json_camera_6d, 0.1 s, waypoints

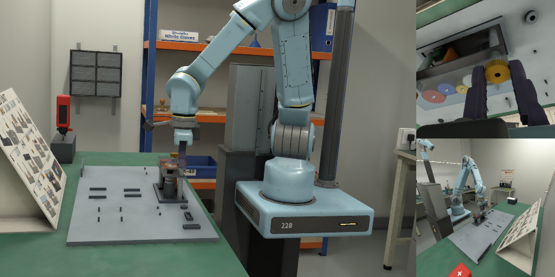R -69 58 1170, -7 98 17, 7 18 -98, 24. Base. Camera 383, 6 -98 -18
{"arm": {"position": [-0.069, 0.058, 1.170], "rotation": [0.995, 0.052, 0.084, 0.073, 0.179, -0.981], "gripper": 0.024}, "base": [0.000, 0.000, 0.000]}

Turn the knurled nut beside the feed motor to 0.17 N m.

{"arm": {"position": [-0.067, 0.058, 1.170], "rotation": [0.997, 0.069, -0.042, -0.054, 0.178, -0.983], "gripper": 0.018}, "base": [0.000, 0.000, 0.000]}
